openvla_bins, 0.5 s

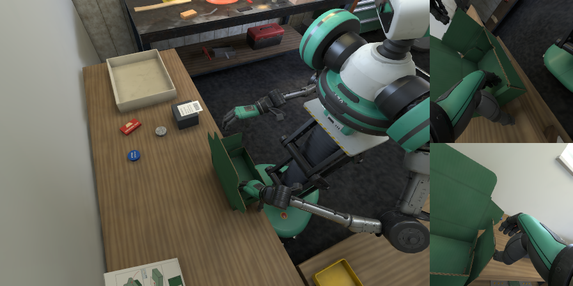R 77 -49 896, -44 71 55, -87 -19 -45, 48, tips 14 16 124, 21 79 125, 4 79 125, -12 80 121, -28 82 109. L 156 230 870, -12 69 72, 43 69 -59, 90, tips 15 5 124, 21 -101 125, 4 -99 125, -13 -100 121, -28 -100 105. Base. Camera 867, 3 -56 -83

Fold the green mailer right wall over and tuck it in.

127 139 130 134 174 78 130 128 128 128 128 128 128 128 128 128 128 128 128 128 128 128 128 128 128 128 128 128 198 128 128 128 128 129 127 128 128 128 128 128 128 128 128 128 128 128 128
